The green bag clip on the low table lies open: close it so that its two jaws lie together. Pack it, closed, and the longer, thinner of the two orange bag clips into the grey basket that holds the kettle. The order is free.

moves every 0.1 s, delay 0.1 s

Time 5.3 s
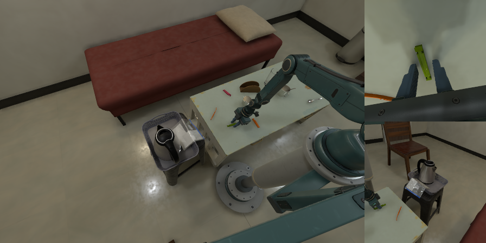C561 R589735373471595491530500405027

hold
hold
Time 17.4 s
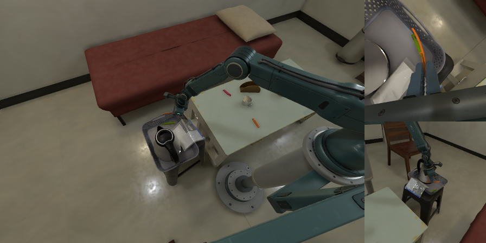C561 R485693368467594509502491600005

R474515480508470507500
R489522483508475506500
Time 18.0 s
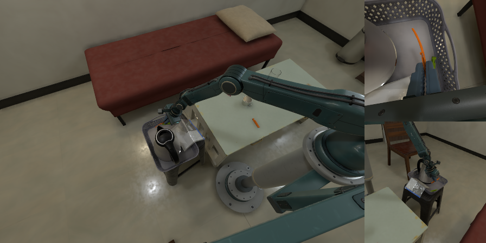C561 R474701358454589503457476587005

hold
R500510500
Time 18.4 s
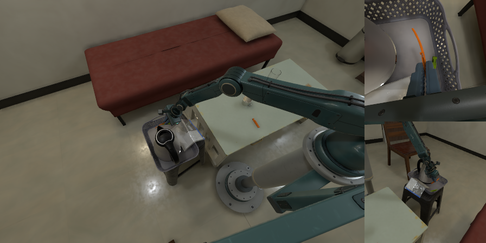C561 R474704358455589502457476587005

R500535500500500501500
R500533500
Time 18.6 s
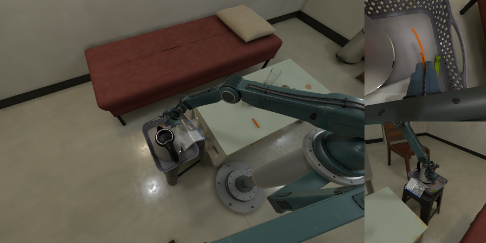C561 R474711358455589502457476587005

R500527500
R500520501
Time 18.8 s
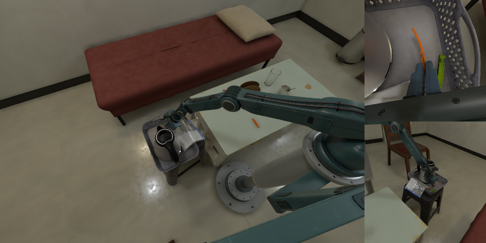C561 R474718358454589502457476587005

R500515500
R500508500
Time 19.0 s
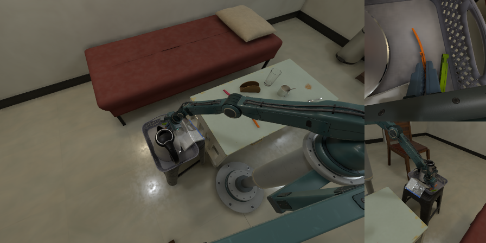C561 R474722358454589502457476587005

hold
hold
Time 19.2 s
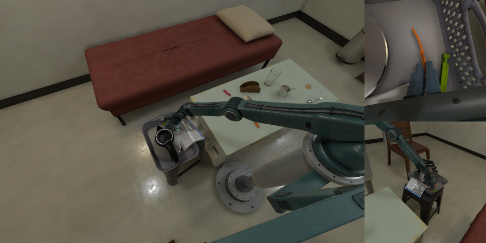C561 R474722358453588502457476587005

hold
R502503500500500499513
hold
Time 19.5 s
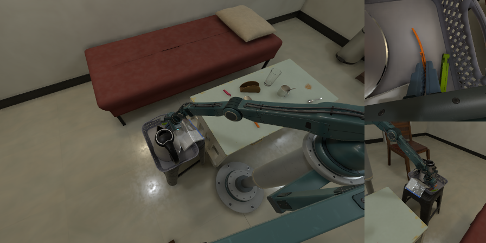C561 R474722358454589502457476587005

hold
hold
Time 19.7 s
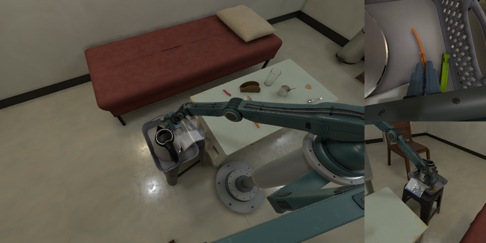C561 R474722358454589501457476587005

hold
hold
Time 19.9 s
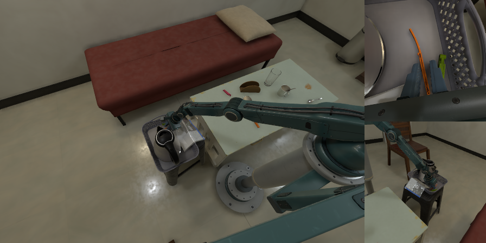C561 R474722359454589502457476587017

R502504497
R502496497
R503487498
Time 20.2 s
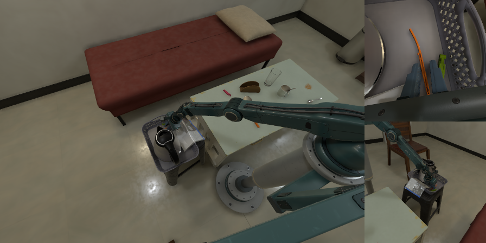C561 R474722359454589502457476587017

R503475501
R504465506
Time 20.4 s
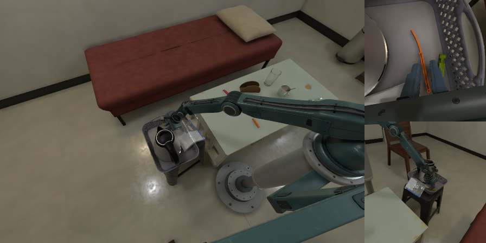C561 R474718359454589502457476587018

R507459510
R510460514
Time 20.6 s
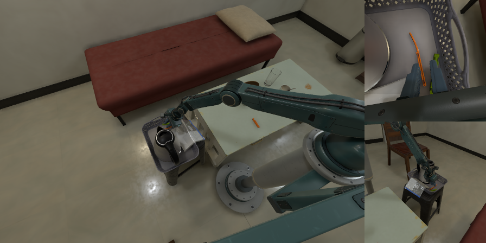C561 R475711360454589502457476587018

R510467515
R509474514
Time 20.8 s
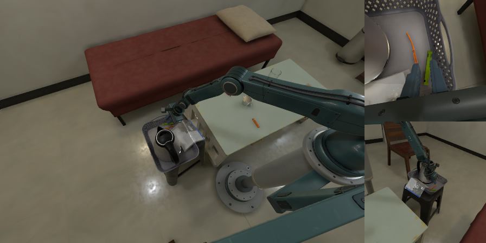C561 R478703363454589502457476587018

R507483510500500500500
hold
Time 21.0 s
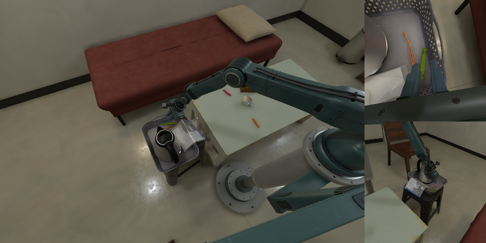C561 R479698366454589502457476587018

hold
hold
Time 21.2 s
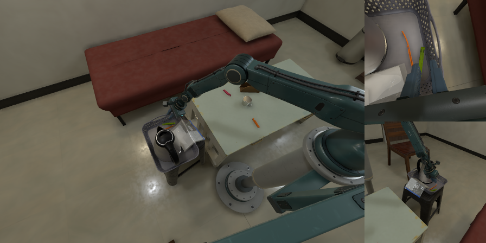C561 R480697367454589502457476587018

hold
R503488507500500500540
R507476514500500500540
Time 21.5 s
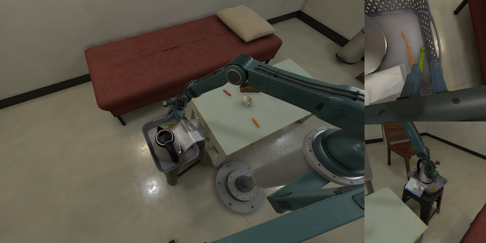C561 R480697367454589502457476587018

R510465521500500500540
R512464522500500500540
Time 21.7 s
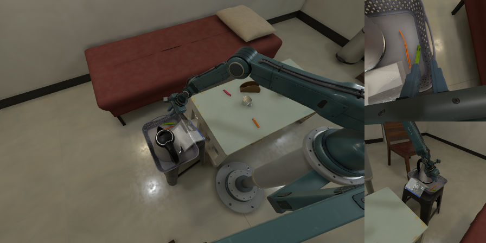C561 R482690370454589502457476587030

R510465521500500500540
R508473516500500500540
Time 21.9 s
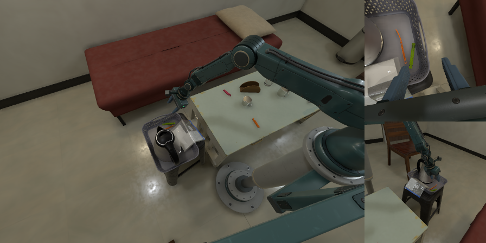C561 R484683375454589502457475587064

R504485509500500500535
R502495503
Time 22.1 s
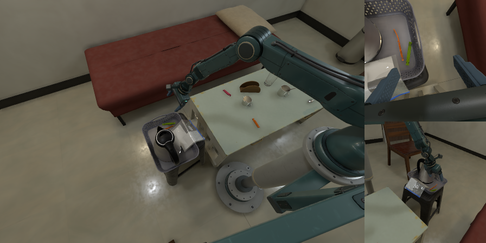C561 R485677378454589502457475587107

hold
R500500500
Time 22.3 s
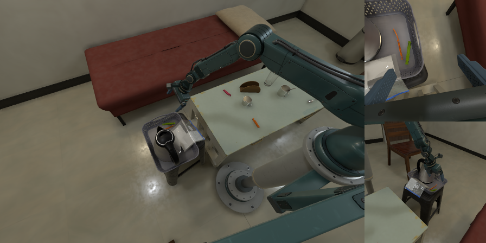C561 R486677378454589502457476587110

hold
hold
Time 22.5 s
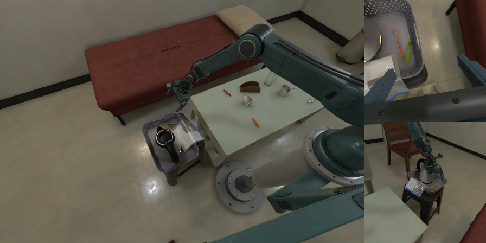C561 R486677378454589502457476587110

hold
hold
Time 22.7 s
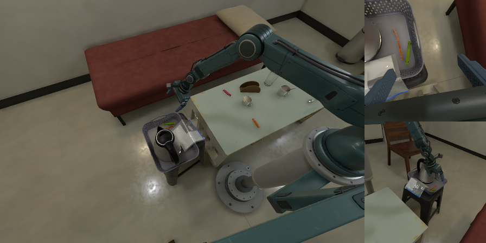C561 R486677378454589502457475587110

hold
hold
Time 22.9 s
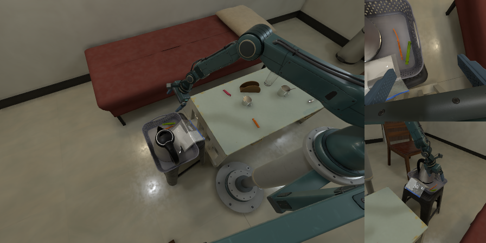C561 R486677378454589502457475587110

hold
hold
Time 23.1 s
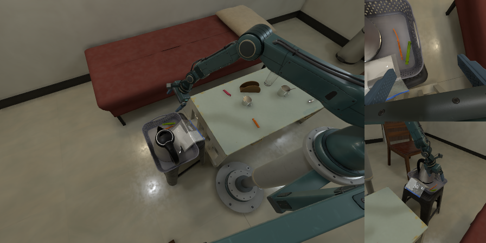C561 R486677378454589502457475587110

done
